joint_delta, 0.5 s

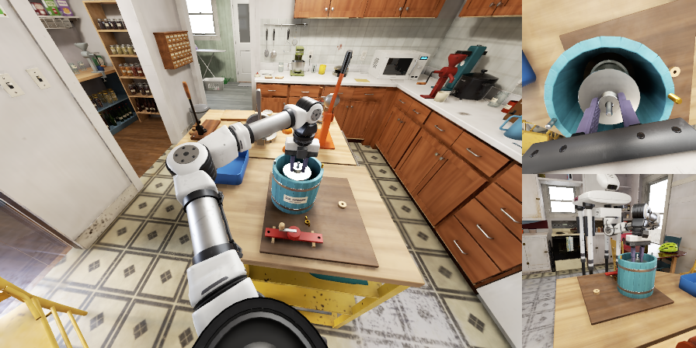R joints -30 101 83 90 80 96 128, 768 -146 176, 1 0 -100, -15 -99 0, 32. Torso joints 687. Base. Camera 255 -1 597, 75 -1 -66, -1 -100 0

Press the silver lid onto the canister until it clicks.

R498498501504502498499518 B500500500
